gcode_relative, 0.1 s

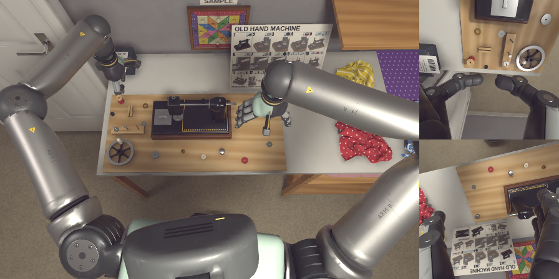R 469 -125 427, 0 0 -100, 0 100 0, 126, tips 0 -75 145, 23 74 147, 0 74 147, -23 74 147. L 623 381 285, 0 -1 -100, -99 -13 0, 15, tips 0 17 129, 23 -102 129, 0 -15 131, -23 -100 131. Base. Camera 112 -13 1199, 34 5 -94, 12 -99 -1

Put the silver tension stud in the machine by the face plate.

T1 G91 G1 X0.6 Y-0.7 Z-0.3
T2 G91 G1 X0.6 Y-0.7 Z-0.1 A0.0 B0.0 C0.0 S14.3
M100 (base) -1.5 1.4 0.0
